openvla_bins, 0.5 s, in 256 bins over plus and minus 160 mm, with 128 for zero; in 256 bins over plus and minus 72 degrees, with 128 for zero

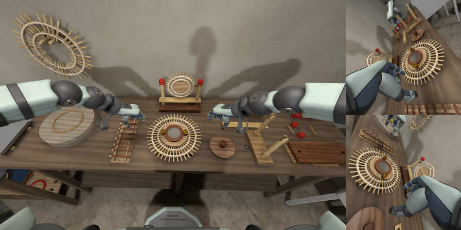R 180 33 570, 0 64 77, -70 -55 46, 34, tips 12 7 104, 12 72 105, 6 36 62, -9 34 55. L -157 34 579, 0 64 77, -90 34 -28, 32, tips 12 -8 105, 13 -70 105, 5 -36 62, -9 -34 56. Base. Head 0 50. Camera 649, 0 -64 -77

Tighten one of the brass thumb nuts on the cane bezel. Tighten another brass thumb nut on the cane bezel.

128 128 128 128 128 128 110 128 128 128 128 128 128 128 128 128 128 128 128 121 127 124 128 124 124 111 128 130 128 128 127 128 128 128 128 128 128 128 128 128 128 128 128
